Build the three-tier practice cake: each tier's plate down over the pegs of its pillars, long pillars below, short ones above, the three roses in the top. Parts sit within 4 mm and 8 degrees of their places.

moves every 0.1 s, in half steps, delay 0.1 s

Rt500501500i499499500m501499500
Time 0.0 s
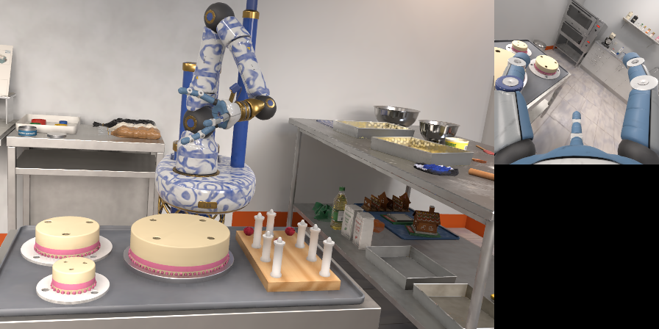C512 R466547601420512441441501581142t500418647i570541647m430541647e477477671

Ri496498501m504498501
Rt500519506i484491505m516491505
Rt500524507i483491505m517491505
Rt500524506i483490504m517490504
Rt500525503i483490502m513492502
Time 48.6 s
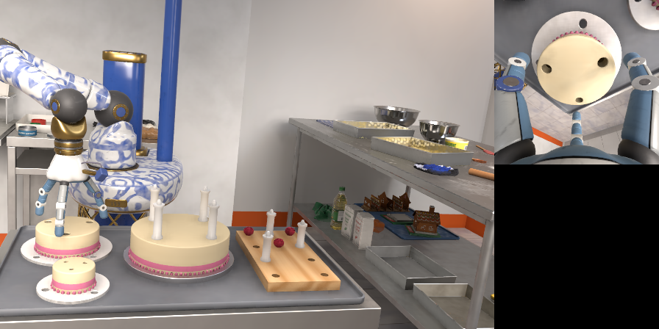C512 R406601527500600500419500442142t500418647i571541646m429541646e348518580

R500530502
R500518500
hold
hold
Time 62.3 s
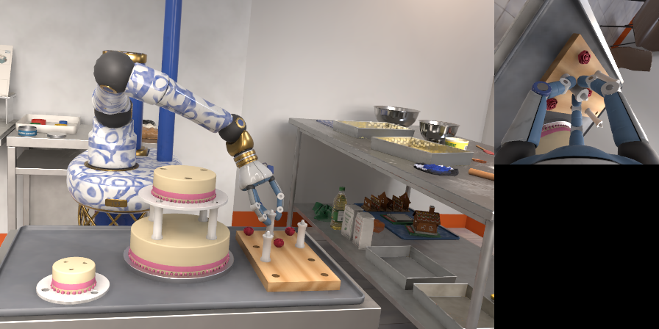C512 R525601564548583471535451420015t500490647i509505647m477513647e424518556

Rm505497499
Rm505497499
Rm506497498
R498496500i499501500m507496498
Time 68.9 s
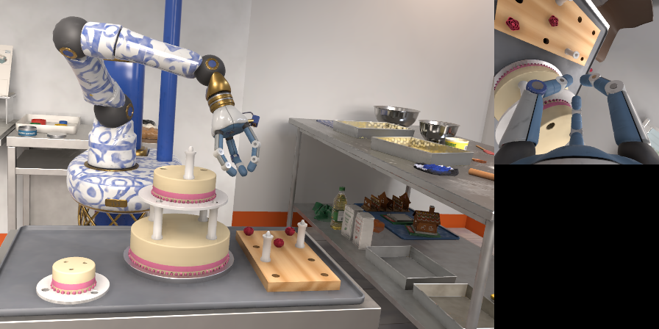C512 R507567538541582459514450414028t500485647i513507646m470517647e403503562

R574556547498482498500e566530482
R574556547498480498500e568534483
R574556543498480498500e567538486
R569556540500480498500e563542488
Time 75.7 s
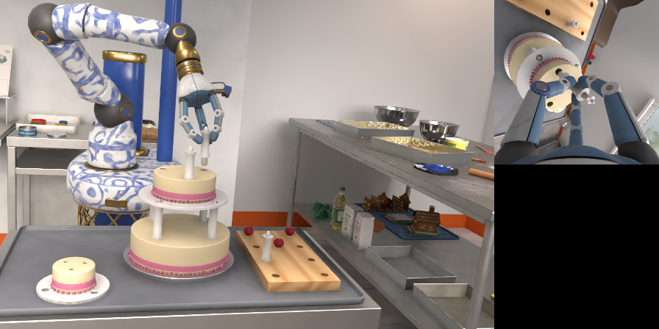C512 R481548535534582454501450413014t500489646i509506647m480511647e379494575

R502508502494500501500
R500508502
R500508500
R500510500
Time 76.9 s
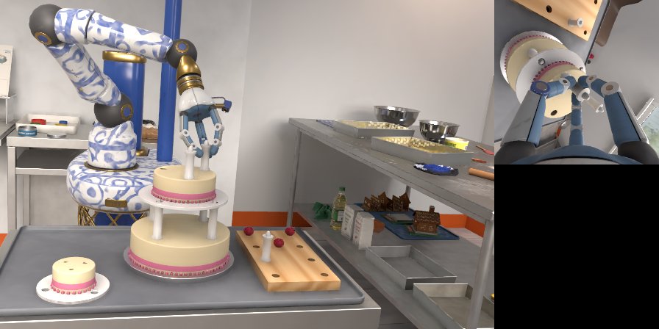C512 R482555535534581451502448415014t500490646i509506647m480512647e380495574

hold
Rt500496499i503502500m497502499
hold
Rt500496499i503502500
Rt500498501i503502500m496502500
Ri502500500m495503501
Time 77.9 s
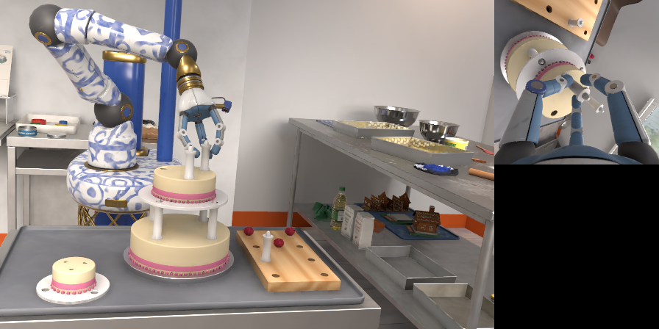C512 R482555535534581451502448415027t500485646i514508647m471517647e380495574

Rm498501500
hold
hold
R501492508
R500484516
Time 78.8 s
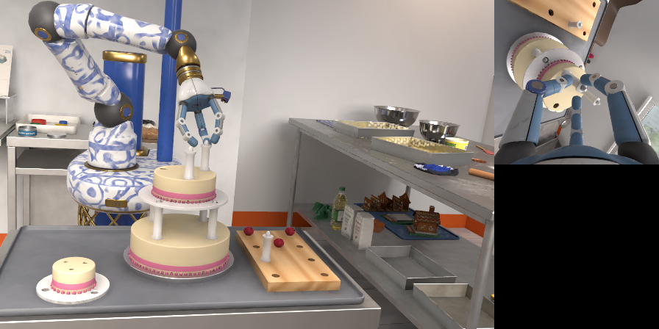C512 R480546539534580451502448415028t500485646i514508647m469518647e379491578

R556424485500492500500
R576438478500488498500
R587458476500486498500
R589480476500486498500
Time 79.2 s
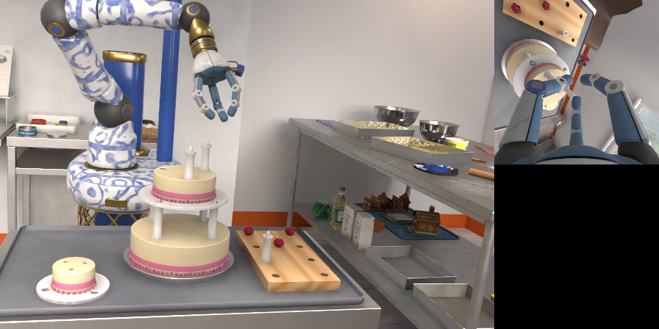C512 R493531536537581454507448415028t500485646i514508647m469518647e393490575

R578526478500486498500
R558568481500490498500e541536461
R540592486499494496500
R529602489
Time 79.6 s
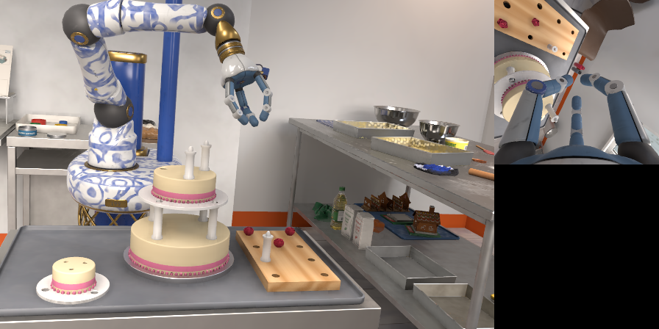C512 R509539532541581458514449415028t500485646i514508647m469518647e403496567

R519604493
R514608496
R510608496e514538474
R508604497e516542473
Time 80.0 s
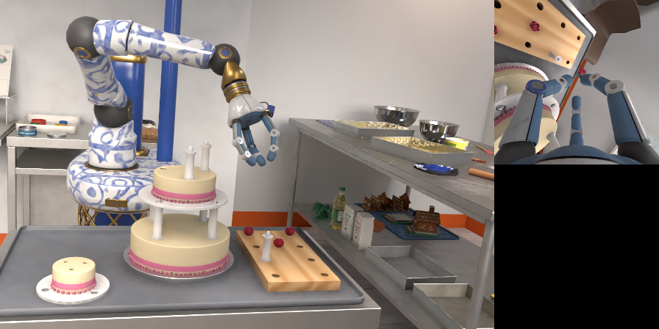C512 R513559530542580458514448415028t500485646i514508647m469518647e406501563

R506604497e516542475
R504600497e517540477
R502578500e513534482
R500554500e510526486
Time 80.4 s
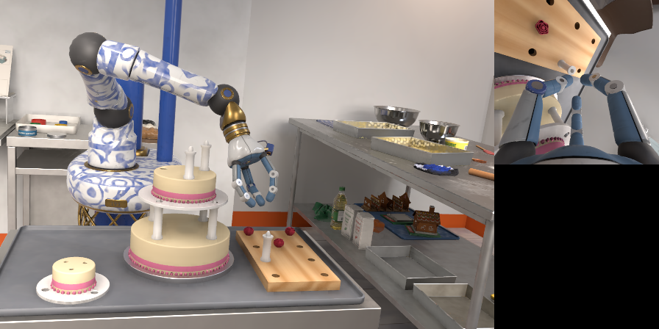C512 R514584529542580458514448416028t500485646i514508647m469518647e410512557

R498526500e505514493
R500508500
hold
hold
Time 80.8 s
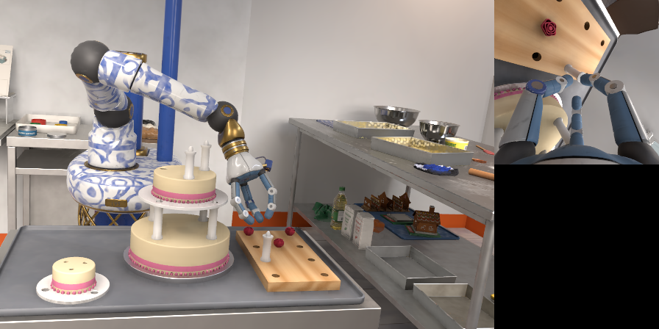C512 R514589529542580458514448416028t500485646i514508647m469518647e411514556

R509512491
R518526483
R521534481
R520534483
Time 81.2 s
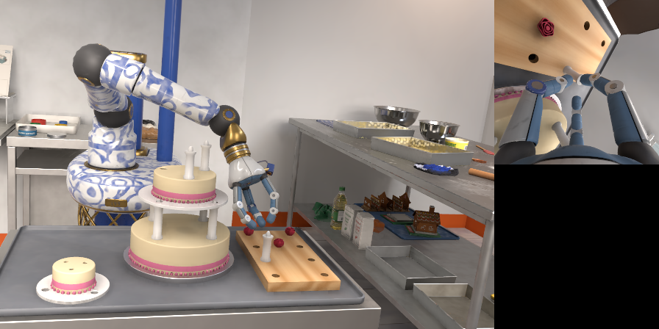C512 R516592527542580458514448415028t500485646i514508647m469518647e413516555

R514528486
R512524488
R506518485
R502514486e503520493
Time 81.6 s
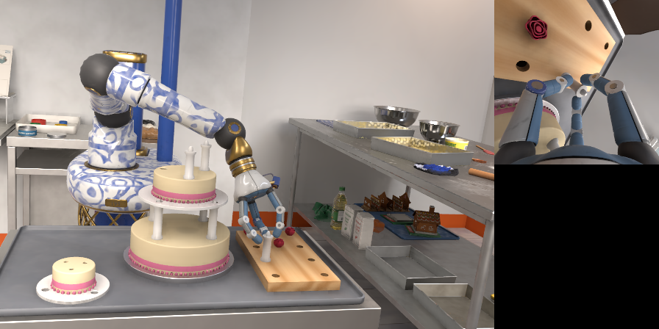C512 R520599523542580458514448416028t500485646i514508647m469518647e418522553

R498508490
hold
hold
hold
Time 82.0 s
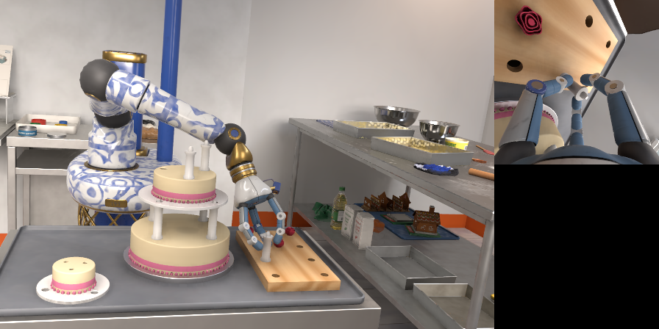C512 R520601522542580458514448416028t500485646i514508647m469518647e417523553

Rt500504501i497498500m504498501
Rm503498501
Rt500505500i496498500m503498501
Ri497498499m504498500
Rm505497500
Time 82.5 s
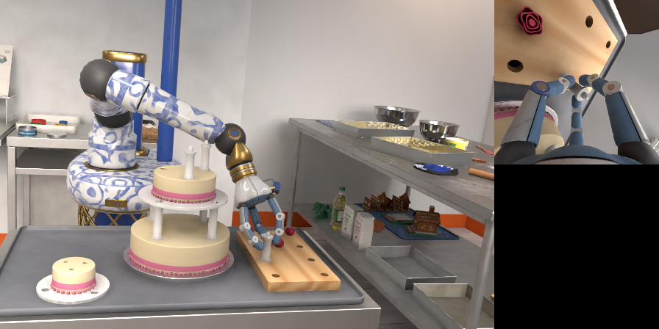C512 R520601522542580458514448416022t500489647i511506647m472516648e417523553

Rm505497500
Ri499500500m505497499
Rm505497499
Rm506497499
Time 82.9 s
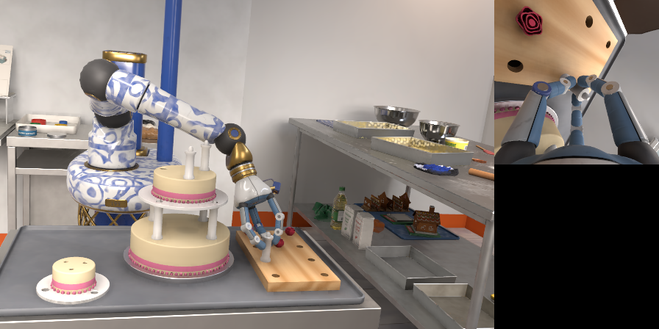C512 R520601522542580458514448416015t500490647i509505647m477513648e417523553

hold
Rm506496498
Ri498500499m507496497
R500496500t500500499i497501499
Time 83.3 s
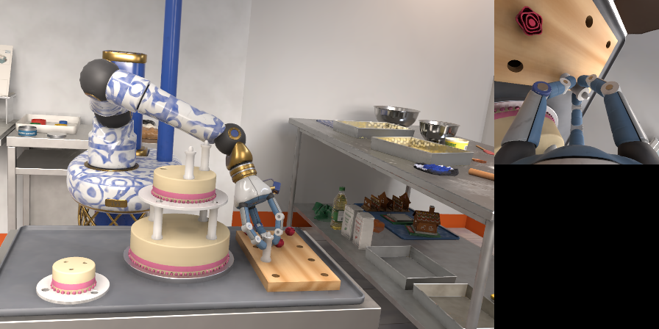C512 R520601522542580458514448416014t500490647i509505647m479512648e417523553

R500476500i496501499m507496497
R500452500i495502499
R498424500
R496406501e489454518
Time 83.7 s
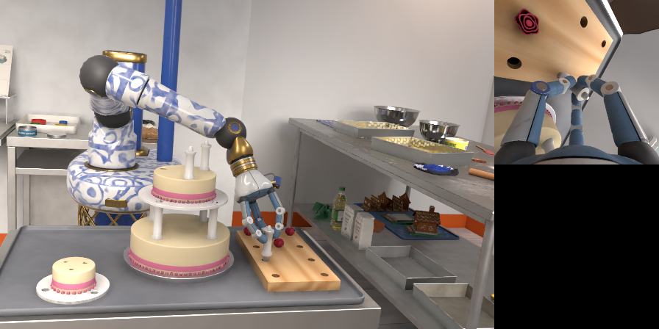C512 R520595522542580458514448416014t500489646i509505647m479511647e417520554

R494396501e485456519
R492394501e483458519
R486394500e479458521
R478396501e477458522
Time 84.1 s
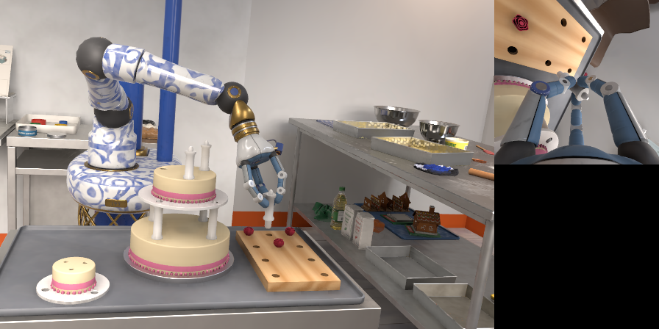C512 R519574522542580458514448416013t500489646i508505647m479511647e413510558

R470400503500504502500e473460524
R460406504500508502500
R446416506500512502500
R429426509500514502500
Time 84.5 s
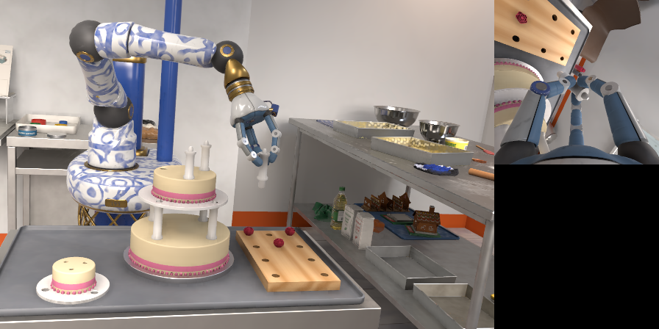C512 R512552523541581457512449415013t500489646i508505647m479511647e407501564

R415448511500516502500
R405468511502518502500
R398478510502518502500e421480537
R394482510502518502500e421488537
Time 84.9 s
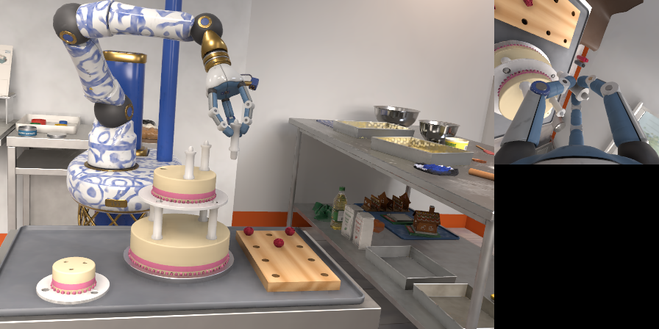C512 R491539525534581453501449414013t500489646i508505647m479511647e389492574

R396488510502518502500
R397498512503518504500
R405520511503516504500
R416540509500514502500
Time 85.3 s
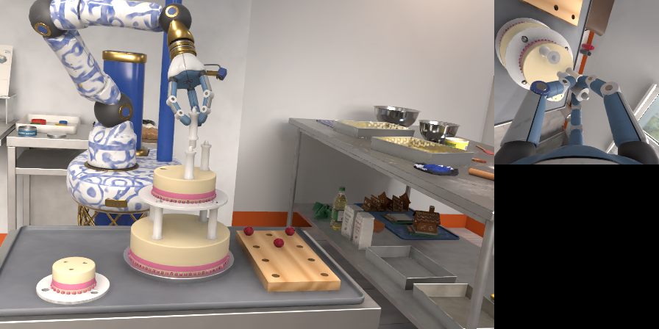C512 R469537528527582450491450414013t500489646i508505647m479511647e372491583

R446548504
R478544503
R496528501
hold
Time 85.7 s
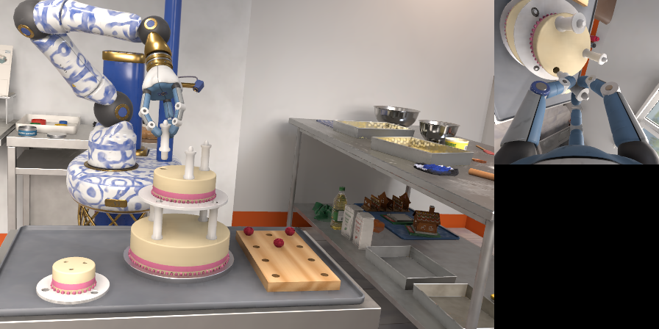C512 R460547529524582448487450414013t500489646i508505647m479511647e367493585

hold
hold
R500504500498500500500
R502506502494500501500
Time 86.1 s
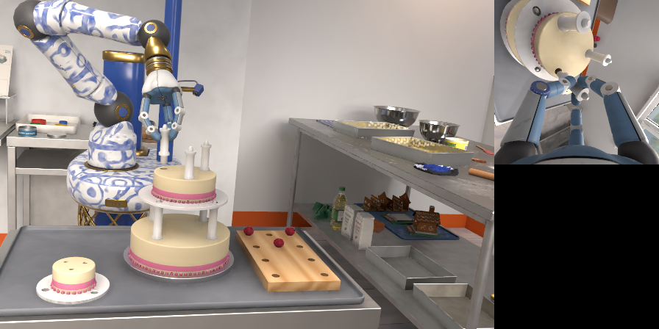C512 R459548529524582448487449415013t500489646i508505647m479511647e367493585

R503506504490500502500
R503506504490500502500
R500508502
R500510500
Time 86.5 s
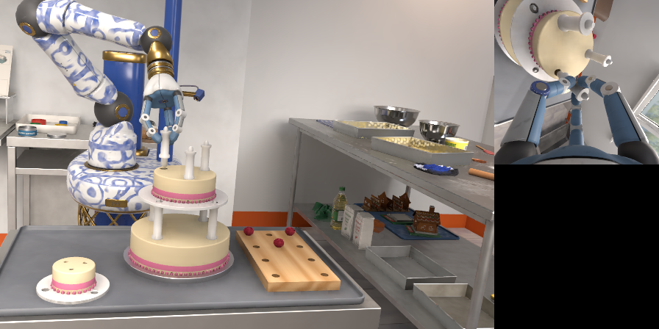C512 R460549530523579443488444418013t500489646i508505647m479511647e367491586

R500510498
R500512500
R500514500
R500516500
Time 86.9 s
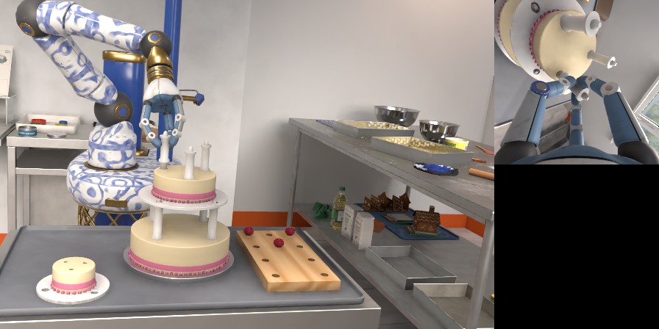C512 R460551530523579443488444418013t500489646i508505647m479511647e367491586

R500518500
R498518500
hold
R500502502
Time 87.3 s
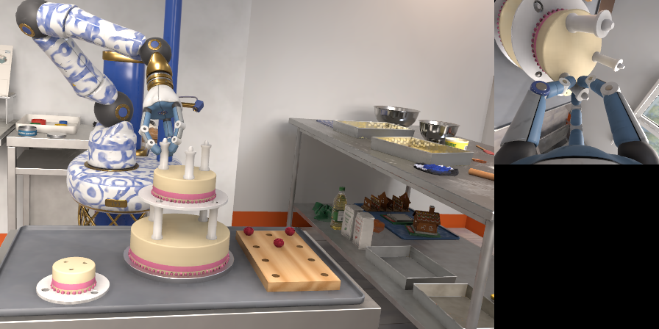C512 R460555530523579443488444418013t500489646i508505647m479511647e368492585

hold
R500500500
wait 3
R500502498
hold
hold
Rt500495500i503502500m497502500
Rt500496499m497502499
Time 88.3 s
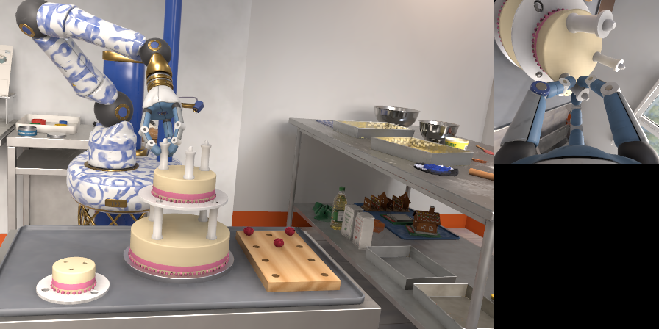C512 R460555530523579443488444418013t500490646i508505647m479511647e368492585

Rt500496499i503502500
Rt500498500i503502500m496502499
Rt500499501i502501500m496503500
Rm495503500
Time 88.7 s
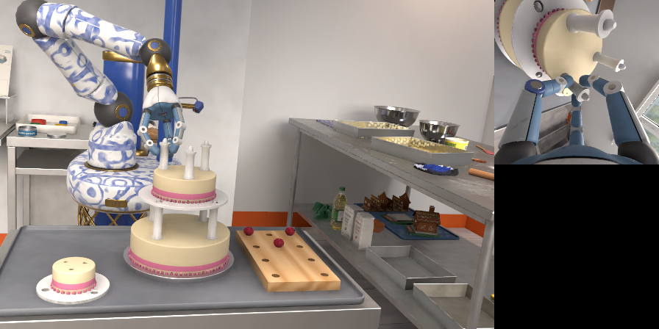C512 R460555529523579443488445418021t500485645i512507647m476513646e368492585

Rt500500501m495503501
Rm496503501
Rm497502500
hold
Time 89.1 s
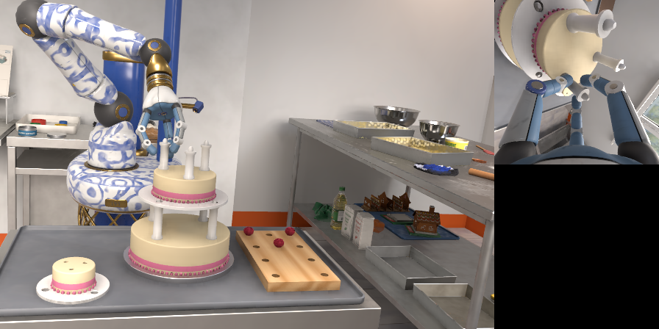C512 R460555529523579443488445418028t500485647i513508647m470518647e368492585

hold
R501494508t500490500i509505500m508495500
R502484516t500484500i514508500m504498500
R498466525t500481500i518510500m498501500
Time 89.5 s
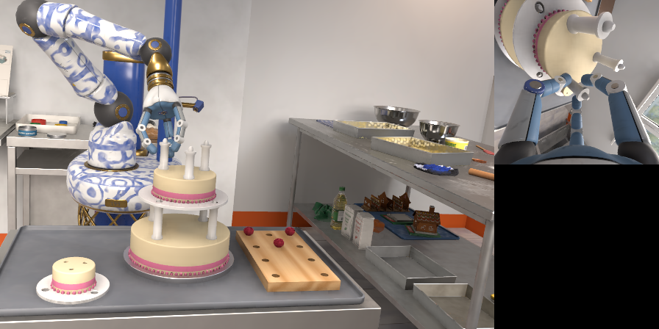C512 R460554531523579443488445418032t500479647i516510647m473516647e368491585

R490448528t500482500i518510500m490506500
R485430510t500483500i517509500m486508500
R484422486502502502500t500483500i516509500m484509500
R478454461510506502500t500484500i514508500m485508500
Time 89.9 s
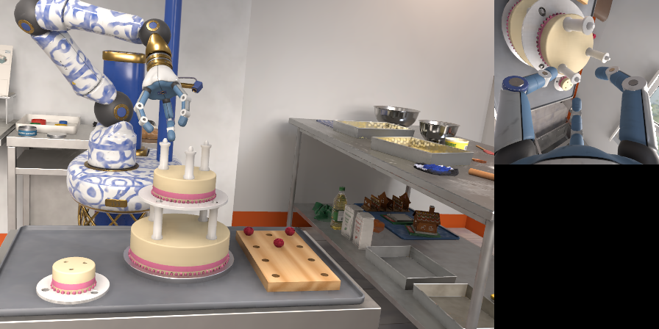C512 R458542534523579443488445418071t500456647i537522647m463522647e365490590

R467494442521512505500
R458520428527514506500
R455532420527516506500
R451538417528516508500
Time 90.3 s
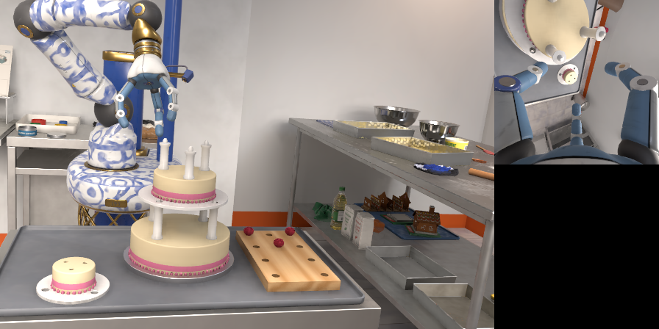C512 R448542519515589458481461410097t500443647i549528647m451528647e367494583

R451542417528516508500e524538444
R451544417525516506500e527544441
R450546415525516506500
R451548417526516508500
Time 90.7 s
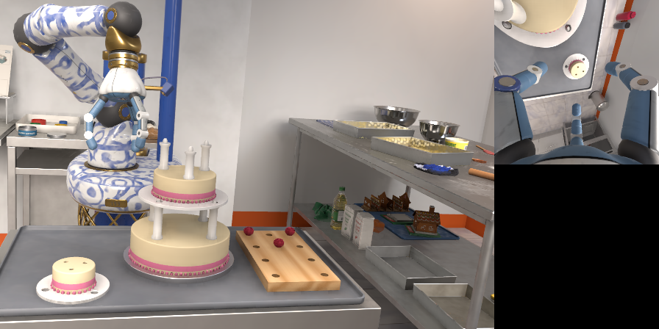C512 R437552501507597477471480406098t500443647i549528647m451528647e374503570

R453554418528516508500
R458568428528516508500
R466580438524516508500
R473590454513510506500
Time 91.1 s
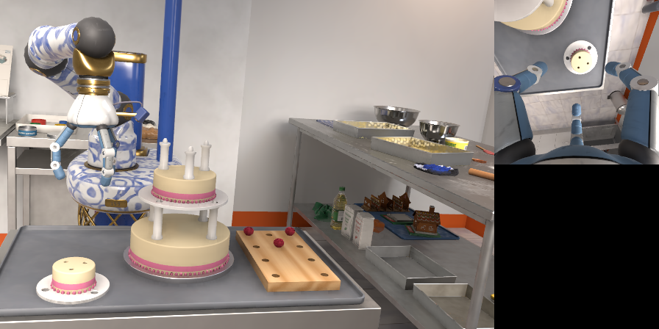C512 R428564488502600496462497407098t500443647i549528647m451528647e383513560

R478598465505504503500
R484602478
R492598485
R497578494
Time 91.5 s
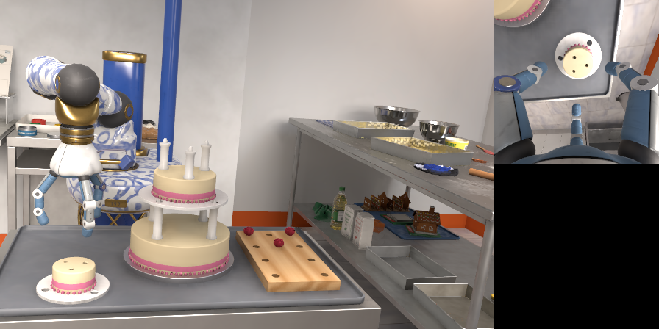C512 R424586481500600501459501409098t500443647i549528647m451528647e388525554

R500554498
R500528500
R500508500
hold
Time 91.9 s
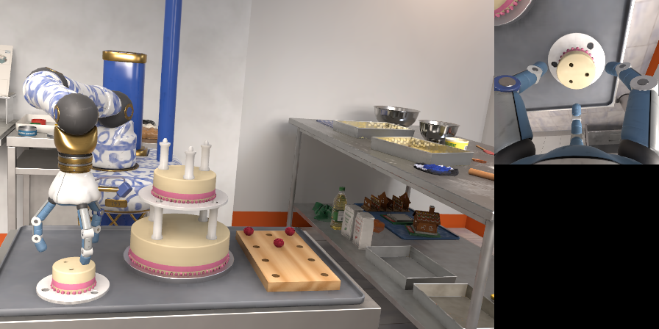C512 R423596481499600500459500409098t500443647i549528647m451528647e386531552

hold
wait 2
R500518500
R500534500
R500540500
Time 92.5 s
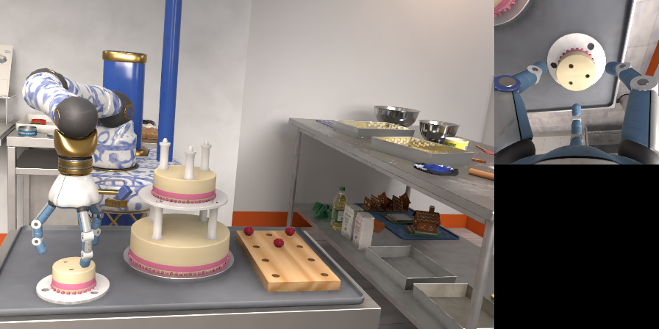C512 R423600481499600500460500409098t500443647i549528647m451528647e386533552

R500538500
R500534500
R500528500
R500516502
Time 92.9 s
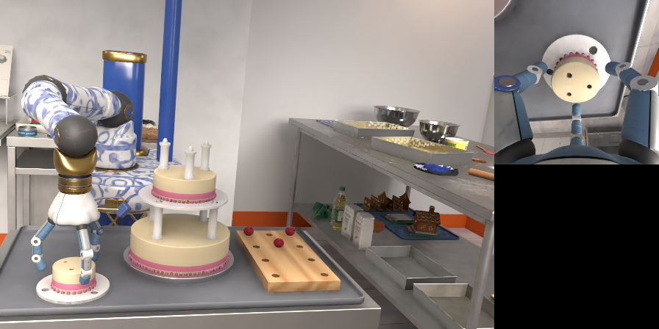C512 R424607481499600500460500409098t500443647i549528647m451528647e386536551

hold
R500500500
hold
Rt500504500i498499500m502499500
Rt500506500i496498500m504498500
hold
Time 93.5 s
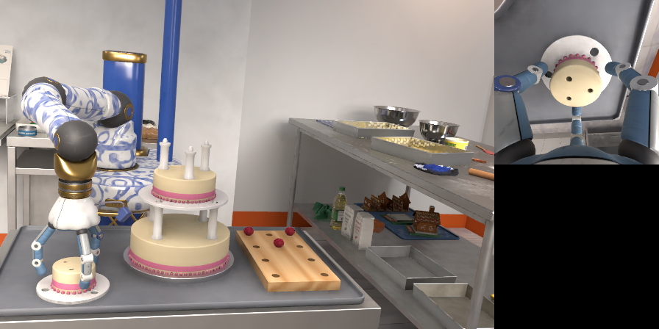C512 R424608481499600500459500409093t500446647i547527647m452527647e385536551

Ri496498500m504498500
Ri496498500m504498500
Rt500502500i496498500m504498500
Rt500504500i496497500m504498500
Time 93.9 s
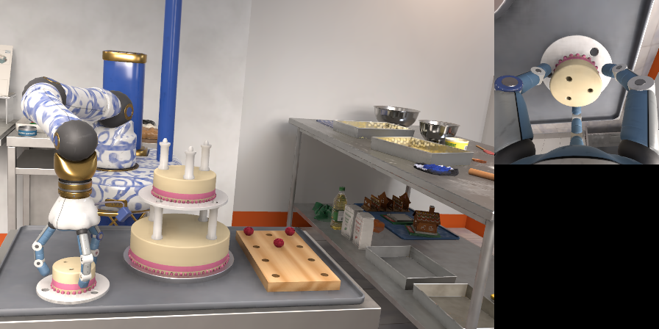C512 R424608481499600500459500409085t500449647i543525647m457525647e385536551

Rt500505500i496497500m504498500
Rt500505500i496497500m504497500
Rt500505500i496498500m504497500
Rt500500499i499500500m504497500
Rt500503499i496498499m504498499
